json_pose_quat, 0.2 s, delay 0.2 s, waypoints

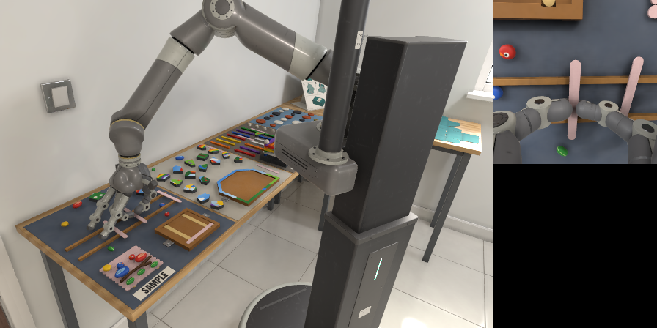R 301 555 819, -2 5 -100, -44 90 5, 3, tips 0 -15 157, 30 120 161, 0 11 160, -30 120 161. Base. Camera -552 644 1414, 78 -43 -45, -46 -88 4
{"arm": {"position": [0.301, 0.555, 0.819], "rotation": [0.004, 0.227, -0.974, -0.027], "gripper": 0.003, "thumb": [0.000, -0.015, 0.157], "index": [0.030, 0.120, 0.161], "middle": [0.000, 0.011, 0.160], "ring": [-0.030, 0.120, 0.161]}, "base": [0.000, 0.000, 0.000]}

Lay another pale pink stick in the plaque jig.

{"arm": {"position": [0.301, 0.555, 0.824], "rotation": [0.007, 0.227, -0.973, -0.030], "gripper": 0.001, "index": [0.030, 0.119, 0.162], "middle": [0.000, 0.010, 0.159], "ring": [-0.030, 0.116, 0.164]}, "base": [0.000, 0.000, -0.001]}
